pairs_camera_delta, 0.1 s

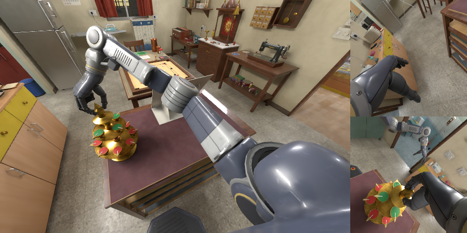R -300 -31 458, 0 71 71, -69 51 -51, 24, tips 14 28 124, 24 67 126, 6 66 125, -10 40 64, -21 39 58. L -670 294 357, 0 70 71, 50 62 -61, 96, tips 15 12 123, 21 -106 124, 4 -106 125, -13 -107 122, -28 -104 102. Base. Head -25 45. Camera 1446, 0 -71 -71

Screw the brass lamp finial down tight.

R: position x=+0 y=+0 z=+0 rotation rx=+0.0 ry=+4.7 rz=+4.6 grip=-15 thumb thumb_x=+3 thumb_y=+25 thumb_z=-9 index index_x=-2 index_y=-16 index_z=-5 middle middle_x=-1 middle_y=-13 middle_z=-5 ring ring_x=+0 ring_y=+0 ring_z=-3 little little_x=+1 little_y=+1 little_z=-2 | L: position x=+0 y=+0 z=+0 rotation rx=+0.0 ry=-0.1 rz=+0.1 | base forward=+0 left=+0 turn_left=+0.0
